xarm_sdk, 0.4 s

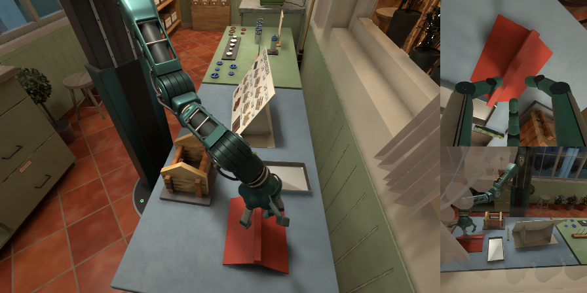R 630 -133 120, 0 -3 -100, -84 -54 2, 46, tips 0 -31 152, 27 16 152, -27 15 152. Base. Camera 747 -400 666, -46 53 -71, 77 63 -3
arm.set_servo_cartesian([630.5, -132.5, 120.1, 179.0, -1.2, -57.4])
arm.set_gripper_position(263)
arm.move_thumb(0.0, -31.2, 152.3)
arm.move_index(27.2, 15.7, 152.2)
arm.move_middle(-26.8, 15.5, 152.0)
base.move(0.0, 0.0, 0.0)

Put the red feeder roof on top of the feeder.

arm.set_servo_cartesian([637.7, -129.8, 116.1, 180.2, -0.2, -58.9])
arm.set_gripper_position(262)
arm.move_thumb(0.0, -31.3, 152.3)
arm.move_index(27.3, 15.6, 152.2)
arm.move_middle(-26.2, 15.1, 151.9)
